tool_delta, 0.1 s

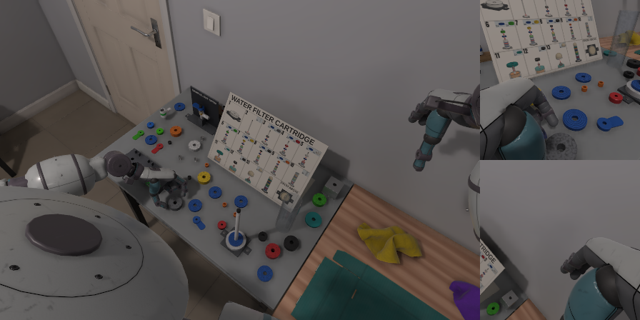R 426 497 437, 0 100 0, 31 0 95, 119, tips 21 -14 152, 30 130 154, 6 130 155. L -208 1026 558, 32 85 -42, -80 0 -60, 39, tips 22 -17 145, 22 -99 146, 9 -55 92. Base. Camera 1063, 4 81 59, 100 -4 0

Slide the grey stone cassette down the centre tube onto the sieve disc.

R500500500 L491500513500500500501t499501500i500500500m500500499 B500500500
